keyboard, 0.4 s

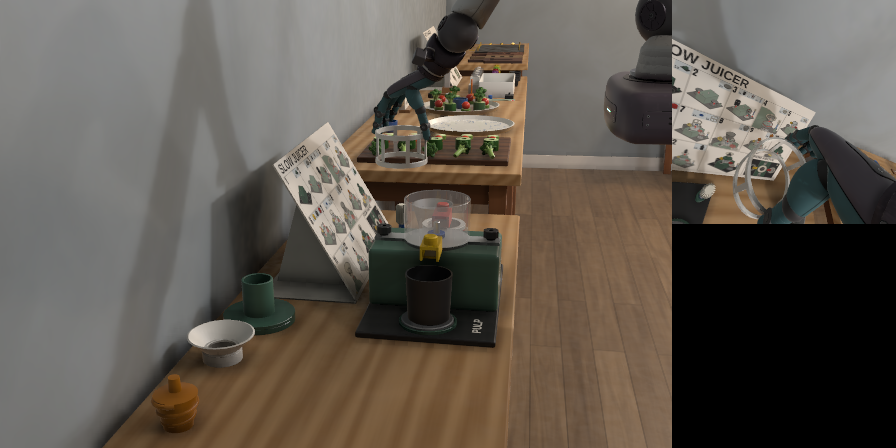R 127 330 1652, -2 100 2, -82 -3 57, 96, tips 15 -14 122, 21 107 124, 4 104 125, -12 100 122, -28 100 105. Base. Camera 603, -1 30 95, 100 3 0

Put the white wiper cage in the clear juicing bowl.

> d17 r9 s95 q4 x6 thumb 0 -1 0 index -1 -1 0 middle 0 -1 0 ring 0 -2 1
